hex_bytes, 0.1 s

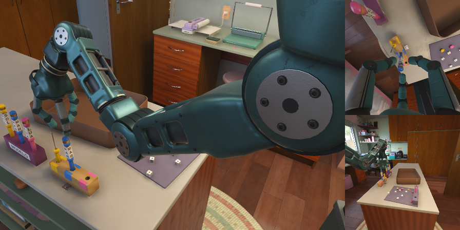R -274 419 552, 3 100 0, 100 -3 6, 40, tips 0 -24 153, 21 12 153, -33 19 154. Base. Camera 614, 3 56 83, 100 -6 0

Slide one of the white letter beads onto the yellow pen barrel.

82B92484E80280987DBF080080080080080080080F7F8800800800800
